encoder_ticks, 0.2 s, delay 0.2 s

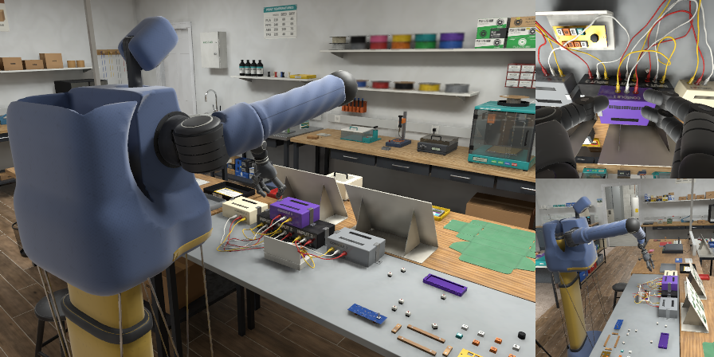R joints 103 17 -113 112 -71 -16 99, 743 10 257, 35 -3 -94, 10 100 0, 52, tips 0 -36 164, 15 38 168, -15 38 168. Torso joints 903. Base. Camera -710 -1027 890, 77 56 -30, 59 -81 -1
3223,2245,759,3320,1243,1868,3172,52,0,-36,164,15,38,168,-15,38,168,903,0,0,2048

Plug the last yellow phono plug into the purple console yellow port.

3235,2249,770,3335,1228,1885,3184,48,0,-35,159,15,35,161,-15,35,162,903,0,0,2048
